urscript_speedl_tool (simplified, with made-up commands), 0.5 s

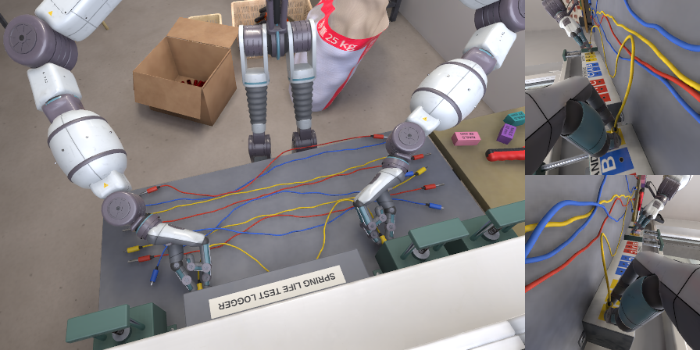R -198 774 222, 26 48 -84, 95 0 30, 1, tips 20 43 153, 24 72 156, 9 56 79. L 261 776 335, 21 48 -85, 97 1 24, 1, tips 21 -43 153, 24 -72 155, 9 -55 79. Camera 828, -5 82 57, 100 6 0

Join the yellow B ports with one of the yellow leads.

right: speedl(in_tool([-0.013, -0.008, -0.046, 0.04, 0.00, 0.04]), a=5)
right: rq_move(235)
right: set_thumb([0.002, -0.015, -0.001])
right: set_index([-0.002, 0.017, -0.001])
right: set_middle([0.000, 0.001, 0.005])
left: speedl(in_tool([-0.018, 0.040, -0.065, -0.17, 0.00, -0.10]), a=5)
left: rq_move(237)
left: set_thumb([0.001, 0.014, 0.000])
left: set_index([-0.002, -0.016, -0.001])
left: set_middle([0.000, 0.000, 0.003])
